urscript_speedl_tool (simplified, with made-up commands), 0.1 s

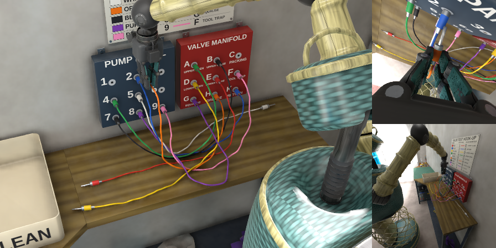R -107 894 1283, -1 100 0, 87 0 49, 14. Base. Camera 2007, 1 64 77, 100 -1 0

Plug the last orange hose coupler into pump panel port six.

speedl(in_tool([0.001, 0.152, 0.168, -0.04, 0.01, 0.34]), a=5)
rq_move(254)
set_base([0.000, 0.000, 0.00])
